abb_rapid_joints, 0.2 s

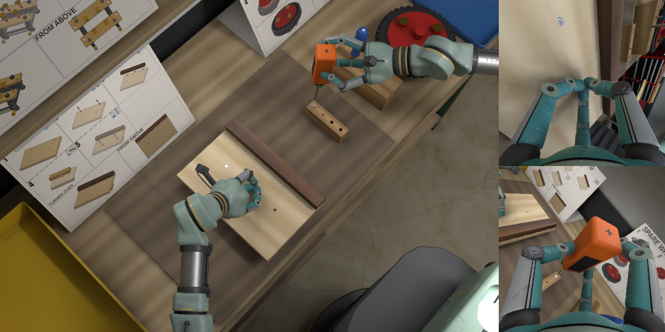R joints 109 66 -101 107 -99 30 -88, 620 -255 252, 75 54 -38, 59 -81 2, 58, tips 0 -19 143, 34 31 148, -31 33 148. L joints 78 29 -73 79 -94 78 -48, 582 19 77, 1 -70 -71, 35 -66 66, 0, tips 0 12 145, 4 -1 143, -9 -2 146. Torso joints 264. Base. Camera 270 342 1345, 26 -26 -93, -71 -70 0
T_ROB_R: MoveAbsJ [108.7,65.9,-101.0,106.9,-99.2,30.2,-87.5], vmax, fine, tool0;
T_ROB_R: g_MoveTo 57.6;
T_ROB_R: Set_thumb [0.0,-19.4,142.8];
T_ROB_R: Set_index [33.5,30.8,147.7];
T_ROB_R: Set_middle [-31.2,33.0,147.7];
T_ROB_L: MoveAbsJ [78.1,29.0,-72.6,79.0,-93.8,77.9,-48.3], vmax, fine, tool0;
T_ROB_L: g_MoveTo 0.3;
T_ROB_L: Set_thumb [0.0,11.5,145.0];
T_ROB_L: Set_index [3.5,-0.9,142.9];
T_ROB_L: Set_middle [-9.1,-1.7,146.0];
Set_torso [264.2];
Set_base [0.0,0.0,0.0];

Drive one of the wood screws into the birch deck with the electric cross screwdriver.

T_ROB_R: MoveAbsJ [106.7,66.5,-101.3,107.3,-100.5,28.2,-86.7], vmax, fine, tool0;
T_ROB_R: g_MoveTo 42.9;
T_ROB_R: Set_thumb [0.0,9.4,124.4];
T_ROB_R: Set_index [23.5,9.1,144.9];
T_ROB_R: Set_middle [-22.6,10.8,144.7];
T_ROB_L: MoveAbsJ [77.6,28.8,-72.6,78.5,-93.6,77.8,-48.8], vmax, fine, tool0;
T_ROB_L: g_MoveTo 0.1;
T_ROB_L: Set_thumb [0.0,10.6,144.9];
T_ROB_L: Set_index [4.5,-5.8,144.1];
T_ROB_L: Set_middle [-5.3,-1.0,144.2];
